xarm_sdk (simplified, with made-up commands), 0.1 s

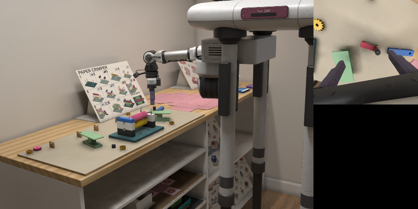R 723 -265 958, 0 0 -100, 56 -83 0, 104. Base. Camera -369 1233 1381, 56 -79 -23, -82 -57 -4
arm.set_servo_cartesian([722.7, -265.5, 957.7, -179.9, -0.3, 34.2])
arm.set_gripper_position(802)
base.move(0.0, 0.0, 0.0)

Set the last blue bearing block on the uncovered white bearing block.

arm.set_servo_cartesian([737.8, -316.9, 948.7, -179.9, -0.3, 25.7])
base.move(-0.1, 0.0, 0.0)
